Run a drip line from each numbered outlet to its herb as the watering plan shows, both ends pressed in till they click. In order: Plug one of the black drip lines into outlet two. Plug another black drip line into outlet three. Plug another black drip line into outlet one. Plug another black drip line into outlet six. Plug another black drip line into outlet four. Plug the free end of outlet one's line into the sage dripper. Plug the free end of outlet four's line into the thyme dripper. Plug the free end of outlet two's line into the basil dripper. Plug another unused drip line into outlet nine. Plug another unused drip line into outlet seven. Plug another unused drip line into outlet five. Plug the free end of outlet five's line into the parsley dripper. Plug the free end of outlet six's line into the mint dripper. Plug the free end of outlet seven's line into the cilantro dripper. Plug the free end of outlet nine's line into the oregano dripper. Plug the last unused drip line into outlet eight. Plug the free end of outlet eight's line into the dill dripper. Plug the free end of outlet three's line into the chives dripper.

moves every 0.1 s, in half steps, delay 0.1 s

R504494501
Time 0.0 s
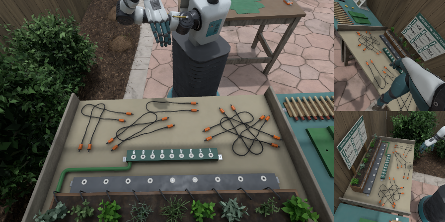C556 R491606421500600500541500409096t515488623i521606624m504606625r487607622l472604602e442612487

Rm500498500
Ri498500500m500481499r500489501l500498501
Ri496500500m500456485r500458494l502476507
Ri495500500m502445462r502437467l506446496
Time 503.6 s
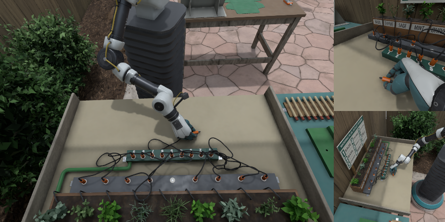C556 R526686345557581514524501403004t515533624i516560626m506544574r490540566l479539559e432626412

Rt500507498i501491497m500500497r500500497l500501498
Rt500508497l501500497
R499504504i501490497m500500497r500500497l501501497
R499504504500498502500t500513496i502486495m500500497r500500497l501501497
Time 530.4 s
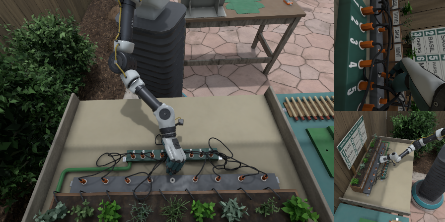C556 R496671296463571440572481433000t515541623i516554624m506544567r490542559l478541554e447624402

R505484503505500503500
R505484505503500503500
R505484505503500503500
R505484505503500505500
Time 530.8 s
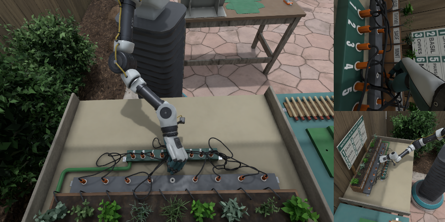C556 R497669296461571442572484433000t515541623i516554624m506544567r490542559l478541554e448623401

R505484505
R505486507503500503500
R505486507503498503500
R505484505501498504500
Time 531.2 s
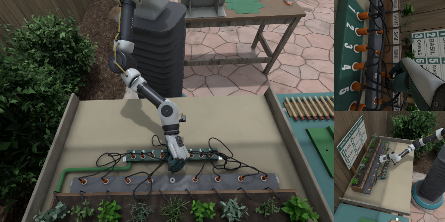C556 R498667297460572443573487432000t515541623i516554624m506544567r490542559l478541554e448623400

R503484505
R503484505502500502500
R503484507501498504500
R503484507501498504500
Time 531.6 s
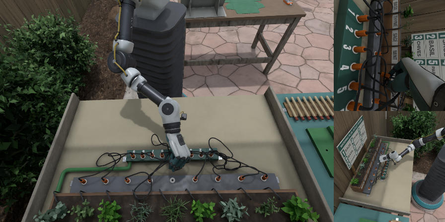C556 R499664298459571444574490433000t515541623i516554624m506544567r490542559l478541554e447622400

R503484507
R503484505502498502500
R505486505502498502500
R505486507501498504500
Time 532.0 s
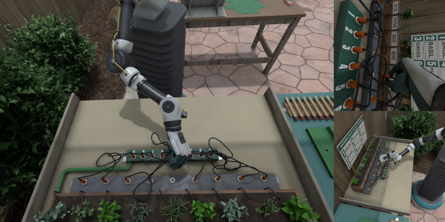C556 R499662299458571443575492434000t515541623i516554624m506544567r490542559l478541554e446621399

R505484507501498504500
R505484507501498504500
R505486507502498502500
hold
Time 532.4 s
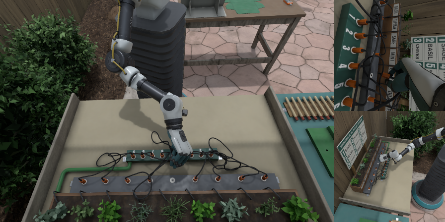C556 R500660299457570443576494435000t515541623i516554624m506544567r490542559l478541554e446620398

R499494504
hold
hold
hold
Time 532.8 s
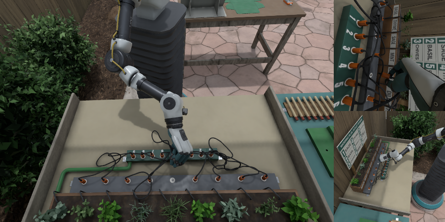C556 R500659300457570444576495435000t515541623i516554624m506544567r490542559l478541554e445620398

hold
hold
R502498500
hold
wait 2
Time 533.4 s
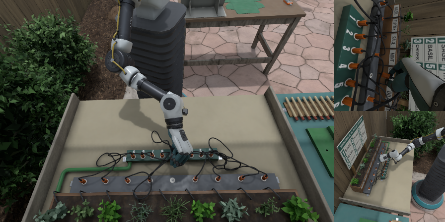C556 R500659300457570444576495435000t515541623i516554624m506544567r490542559l478541554e446620398

R503488507502498502500
R506480511503496505500
R510472519503492507500
R511468525502490509500
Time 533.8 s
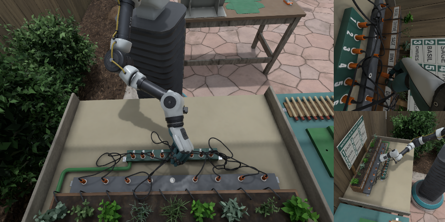C556 R501657301456570444577497437000t515541623i516554624m506544567r490542559l478541554e445619398

R515464536498484508500
R519464545497482505500
R512478537498486502500
R506490518
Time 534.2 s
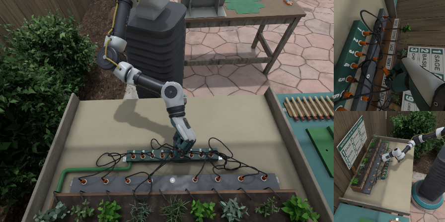C556 R504651308460567438584500445000t515541623i516554624m506544567r490542559l478541554e439615396

hold
hold
hold
hold
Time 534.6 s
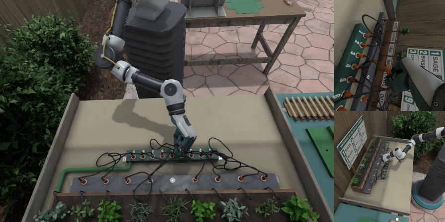C556 R505651309461568438585500447000t515541623i516554624m506544567r490542559l478541554e437614396

hold
R501496513498498500500
R502496521498494502500
R503498533498490502500
R503498542498490502500
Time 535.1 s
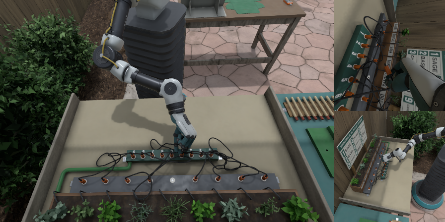C556 R505651310462567436585500448000t515541623i516554624m506544567r490542559l478541554e435613396

R505502552498488502500
R508504559500488502500
R511510564500488500500
R513518564500488500500
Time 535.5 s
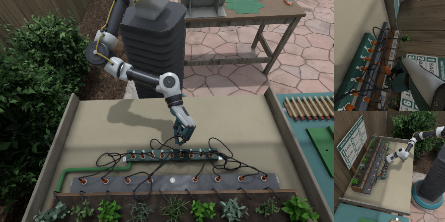C556 R506652320466566433589500455000t515541623i516554624m506544567r490542559l478541554e429609397

R515526563502490500500
R516532561502490500500
R517538555502490500500
R516546548502490498500
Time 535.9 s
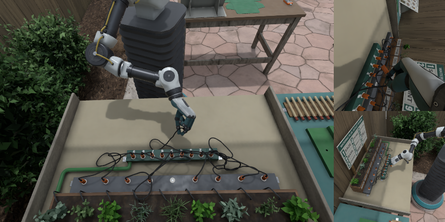C556 R508657332471566431592500462000t515541623i516554624m506544567r490542559l478541554e426615403

R518550541505490497500
R518554532507492497500
R517554524506492499500
R516552520504494499500
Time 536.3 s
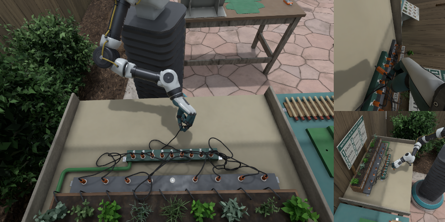C556 R512667340477568431595500468000t515541623i516554624m506544567r490542559l478541554e428625413

R511542515502494498500
R510532510502496498500
R507524506502498498500
R503516503
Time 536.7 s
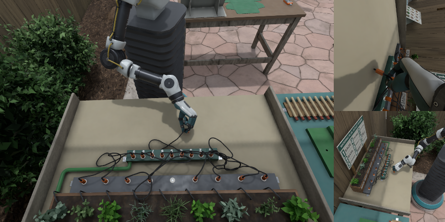C556 R514676343480570431596500472000t515541623i516554624m506544567r490542559l478541554e432632420

R502506500502500500500
hold
hold
hold
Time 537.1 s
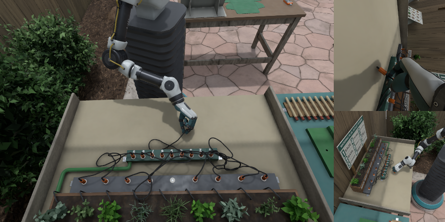C556 R514679343480571432596500472000t515541623i516554624m506544567r490542559l478541554e433633421

hold
hold
R502498502t500497500i500502500m500500501r500500501l500499501
R503498503500500498500t500490501i499509501m500499505r500500502l500500503
R503498503503500497500t500485501i499513501m500500504r500497504l500499505
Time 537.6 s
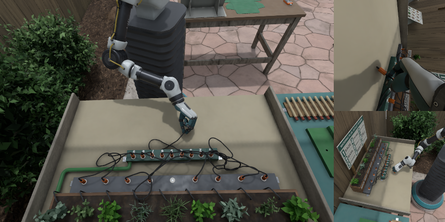C556 R514679343480571432596500472000t515541623i516554624m506544567r490542559l478541554e433633421

R503498505503500495500m500501504r500497504
R505500505506500493500t500493501m500500502r500498503l501499503
R508502510509502488500m500500502r500500502
R512502513514504481500
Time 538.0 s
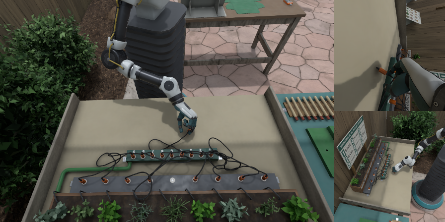C556 R515679344482573434596498472014t515527624i516567625m507544572r490539564l478539559e432632421

R513504515517504477500m500500502r500501501
R511504515518502475500
R511504515515502479500r500501501
R510504512512502484500
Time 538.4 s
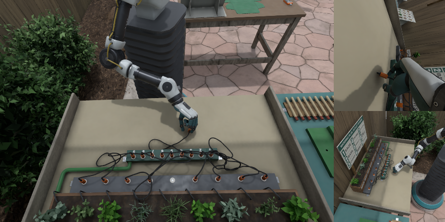C556 R518681347492582443594487469015t515526625i515568625m507544574r491540565l479539559e430631420

R507502508508502491500
hold
hold
hold
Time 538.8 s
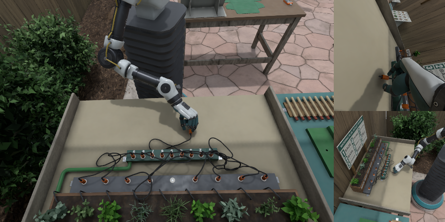C556 R519682348498585448592482467015t515526625i515568625m507544574r491540566l479539559e429630419

hold
hold
R502498500
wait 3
R502494498504498499500
R503492497510494500500
R505490495518490502500
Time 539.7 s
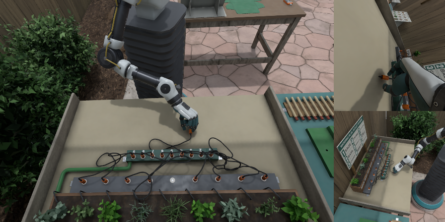C556 R519681348499586450593482467015t515526625i515568625m507544574r491540566l479539559e429630419

R505490495526488501500
R508490493533484501500
R506492491536482502500
R506494489538480502500
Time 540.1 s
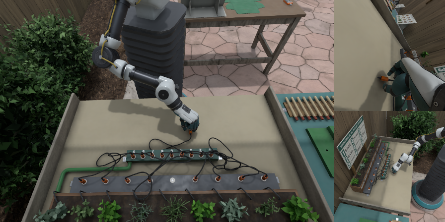C556 R520681347502594466596489473015t515526625i515568625m507544574r491540566l479539559e428622410

R506498491540480502500
R508500491540482502500
R508502491540482502500
R508502493538482502500
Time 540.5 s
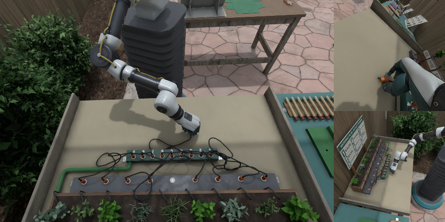C556 R521681345502600493599497484015t515526625i515568625m507544574r491540566l479539559e432614398

R507504495535482501500
R506506499527486500500
R504506501518490500500
R502506502510494500500
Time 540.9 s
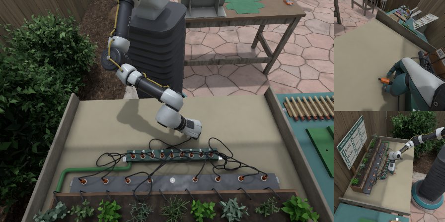C556 R522683345501599515600499495015t515526625i515568625m507544574r491540566l479539559e444615395

R499504504
R499502504502500500500
hold
hold
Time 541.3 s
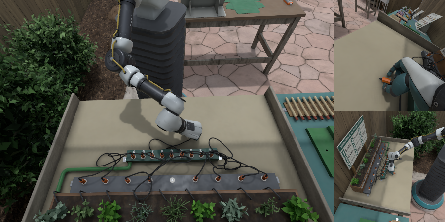C556 R522684345501598518600500497015t515526625i515568625m507544574r491540566l479539559e448616394

hold
hold
hold
R499496504
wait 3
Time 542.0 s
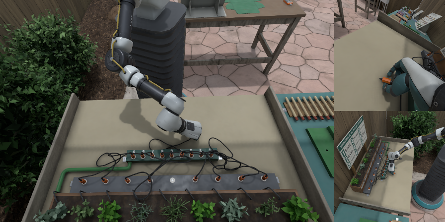C556 R522684345501598518600500496015t515526625i515568625m507544574r491540566l479539559e448616394

R500498502t500506500i500496500
R498498500
Rt500506500i500496500
Rt500505500i500495500
Rt500505500
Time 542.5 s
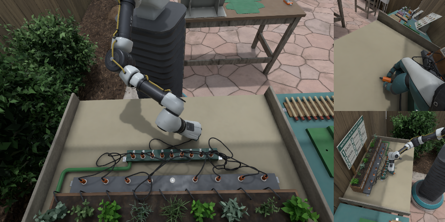C556 R522684345501598518600500497007t515532625i516564625m507544574r491540566l479539559e448616394

Rt500505500i500495500
Rt500502499i500498499
Rt500506498i501494498m500500499r499500499l500500499
Rt501509497i502491497m500500497r500500497l500500497
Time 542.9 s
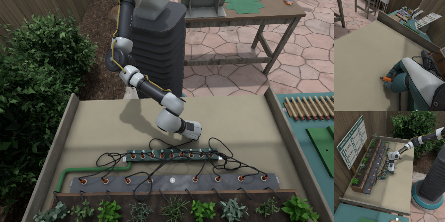C556 R522684345501598518600500496003t515534625i515561626m507544574r491540566l479539559e448616394

hold
Rm500500497r500500497
Rt501509497m500500497r500500497l501501498
Rm500500497l501501498
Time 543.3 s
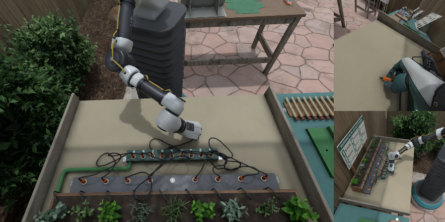C556 R522684345501598518600500496002t515535624i516560625m507544571r490540562l479539557e448616394

Rt500504499i500496499m500500499r500500499l500500499
Rt500499500i500499500m500500502r500500502l500499501
R500498502504500501500t500497500i500502500r500500502
R500498500508500502500t500496500i500504500
